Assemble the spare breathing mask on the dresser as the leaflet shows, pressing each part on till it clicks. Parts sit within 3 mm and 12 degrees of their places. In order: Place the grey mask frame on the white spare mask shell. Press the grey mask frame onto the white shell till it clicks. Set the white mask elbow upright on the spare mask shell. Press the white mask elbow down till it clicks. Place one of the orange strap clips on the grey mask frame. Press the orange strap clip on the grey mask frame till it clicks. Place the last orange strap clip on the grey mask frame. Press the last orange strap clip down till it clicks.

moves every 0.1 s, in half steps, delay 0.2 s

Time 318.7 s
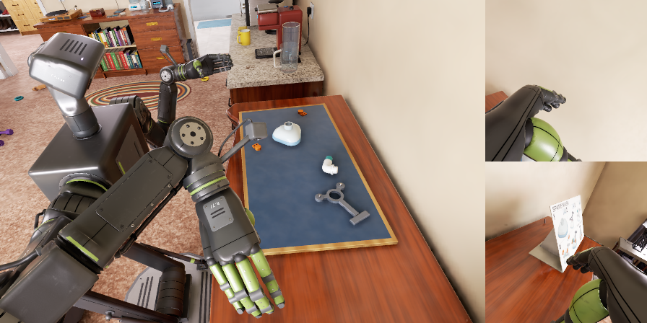C540 R504602303534593486520479404096t515488623i521606624m504606625r487607622l472604602e431575278 L475597489559491420422521441096t515512623i521394624m504394625r487393622l472396602e400678497

hold
hold
hold
hold
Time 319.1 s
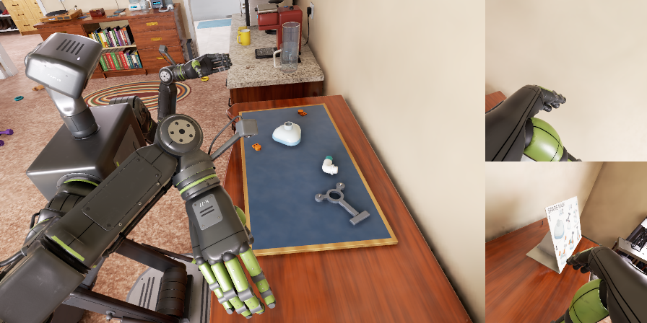C540 R500599304536592486519478404096t515488623i521606624m504606625r487607622l472604602e431575276 L472596490558489419422521441096t515512623i521394624m504394625r487393622l472396602e402678496

hold
hold
hold
hold
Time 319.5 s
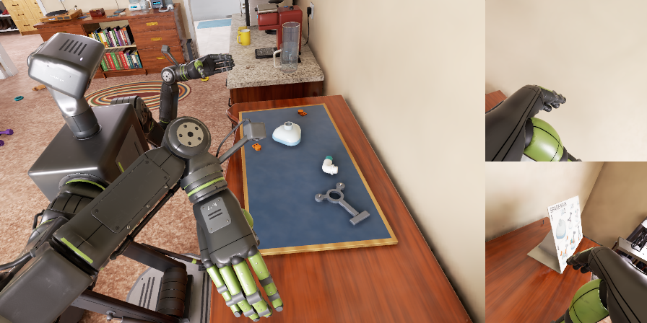C540 R502601303535593486520478404096t515488623i521606624m504606625r487607622l472604602e432575277 L475596489558490419422521441096t515512623i521394624m504394625r487393622l472396602e403678496

hold
Li499500500m500510500r500504501
Li497500500m500534493r500524499l501512505
Li495500500m501555471r501558481l505543504
